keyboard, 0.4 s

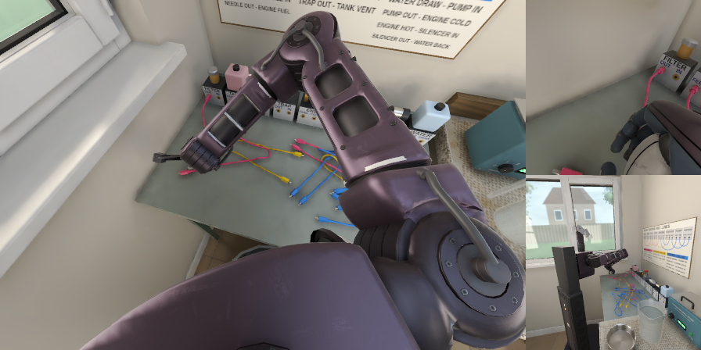R -214 476 297, -40 91 -7, -9 4 100, 5, tips 15 27 90, 15 52 92, 6 37 62, -9 34 55, -18 34 49. Base. Head -19 62. Camera 521, 0 88 47, 100 0 0

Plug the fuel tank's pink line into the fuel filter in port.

> a3 f3 s8 i1 q4
